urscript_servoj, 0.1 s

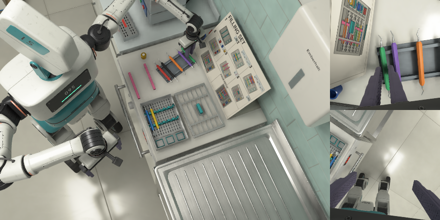R joints 128 24 -99 87 -56 98 -117, 431 -92 345, 0 0 -100, 0 -100 0, 128. L joints 76 107 -93 98 92 -73 -18, 260 612 42, 0 0 -100, -15 -99 0, 15. Torso joints 397. Base. Camera 746 -164 1576, -22 28 -93, 73 68 3
servoj([2.2347, 0.4132, -1.7335, 1.5196, -0.9723, 1.7161, -2.0410]) # right
rq_move(0) # right
servoj([1.3323, 1.8657, -1.6309, 1.7030, 1.5995, -1.2789, -0.3185]) # left
rq_move(225) # left
set_torso([0.397])
set_base([0.000, 0.000, 0.0000])

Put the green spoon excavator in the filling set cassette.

servoj([1.3219, 1.8586, -1.6515, 1.6992, 1.5976, -1.2470, -0.3157]) # left
set_base([0.000, 0.000, 0.0003])
